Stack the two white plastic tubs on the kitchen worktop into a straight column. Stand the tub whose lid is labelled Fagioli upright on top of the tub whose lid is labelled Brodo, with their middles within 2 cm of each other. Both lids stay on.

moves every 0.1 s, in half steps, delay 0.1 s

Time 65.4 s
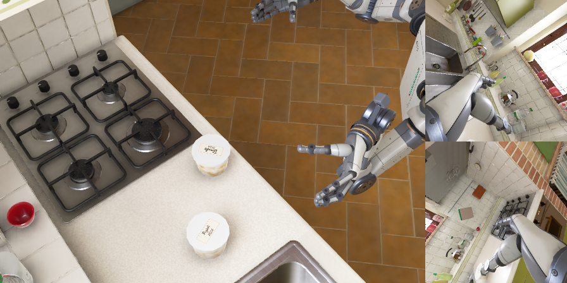C555 R532758544458505409410513542096t515488623i521606624m504606625r487607622l472604602e618802597 L542739398403498476477491597096t515512623i521394624m504394625r487393622l472396602e582806437

hold
Lt500501499i500498499
Lt500508497i500491496m500495498r500498499
L500500500t499515492i500484491m500490494r500492495l499495497
Lt501520487i500479485m500482487r500485490l499489492
Lt501517487i500484488m500482486r500483488l498483485
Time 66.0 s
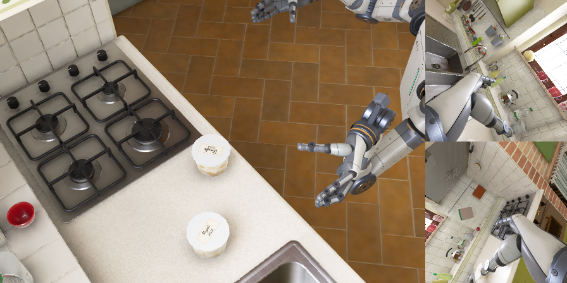C555 R532758544458505409410513542096t515488623i521606624m504606625r487607622l472604602e618802597 L542739398403498476477491597096t515520620i521388622m504389623r487390620l472395602e582806437

Lt500510491i500490490l499487488
Li500495494m500493494r500492494
Lt499501498m500497498r500494495l499496495
Lt500500499i500499499l499496496
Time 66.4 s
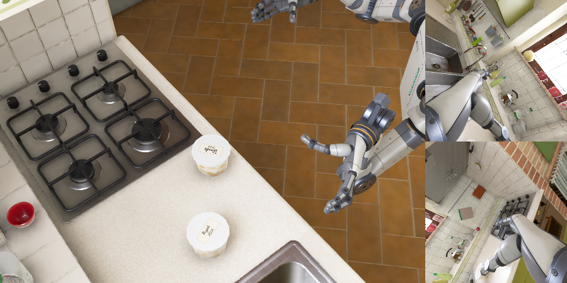C555 R532758544458505409410513542096t515488623i521606624m504606625r487607622l472604602e617802597 L542739398403498476477491597096t515536607i521371608m504371609r487373608l470378588e582806437

L490514501501502496500
L473536503500506487500
L458558508497510480500
L451576512498512475500
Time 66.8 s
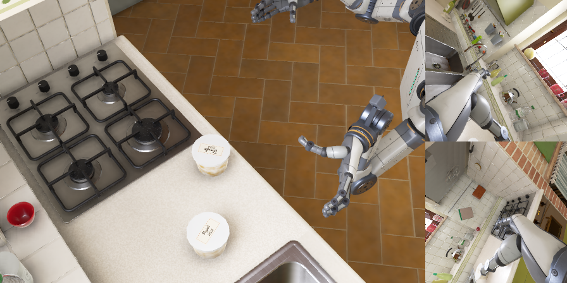C555 R532758544458505409410513542096t515488623i521606624m504606625r487607622l472604602e617802597 L540741398403501477477491597096t515536606i521370607m504369608r487369604l469375584e584808438

L449584513499512473500e538534506
L447588512499514471500e534528501
L445586512499514471500e528522503
L443586513499514471500e522518503
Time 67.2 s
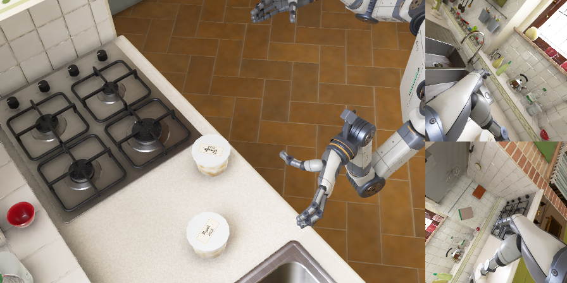C555 R532758544458505409410513542096t515488623i521606624m504606625r487607622l472604602e618803597 L529758401403519486485496599096t515536606i521370607m504369608r487369604l469375583e591815440

L443586513499514471500e518512502
L443586513499514471500e511508501
L443586513499514471500e508504497
L444590510499514471500e503500497
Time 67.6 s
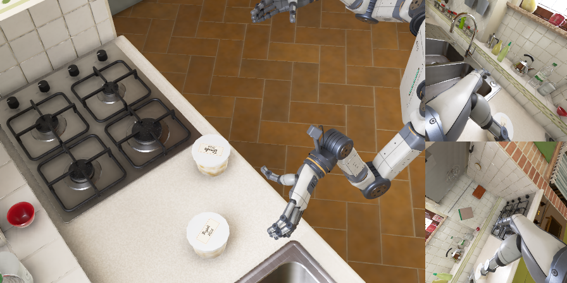C555 R532758544458505409410513542096t515488623i521606624m504606625r487607622l472604602e617802597 L516781404409542497496499600096t515536606i521370607m504369608r487369604l469375583e595818441

L448588509499512473500e499498496
L450588509499512473500
L460576505499510477500
L472560503499508485500
